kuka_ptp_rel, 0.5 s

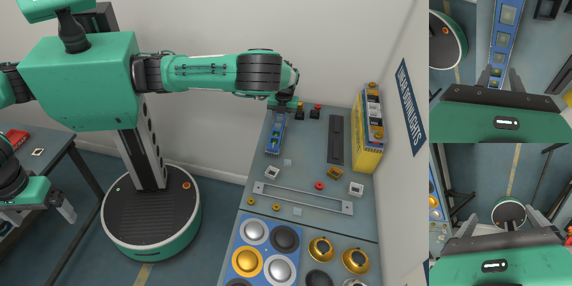R joints 109 11 -90 82 -72 96 -108, 576 39 1115, 0 0 -100, 0 -100 0, 110. L joints 119 41 97 118 -98 -57 5, 53 678 873, 1 0 -100, 33 95 1, 41. Torso joints 584. Base. Camera 880 430 1633, -69 -2 -72, 3 100 -6

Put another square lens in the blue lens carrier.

R: PTP_REL {A1 0.07, A2 -0.06, A3 0.02, A4 0.11, A5 0.02, A6 0.00, A7 0.17}
L: PTP_REL {A1 -3.75, A2 -12.63, A3 7.60, A4 -2.72, A5 -2.18, A6 0.16, A7 22.79}
